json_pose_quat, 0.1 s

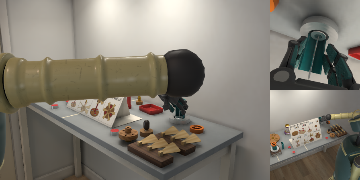R 939 -4 930, 68 21 -70, -30 95 -1, 50. Camera 117 -923 1317, 52 82 -24, 85 -53 0
{"arm": {"position": [0.939, -0.004, 0.930], "rotation": [0.383, -0.143, 0.911, 0.057], "gripper": 0.050}}

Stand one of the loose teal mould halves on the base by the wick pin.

{"arm": {"position": [0.939, -0.004, 0.926], "gripper": 0.041}}
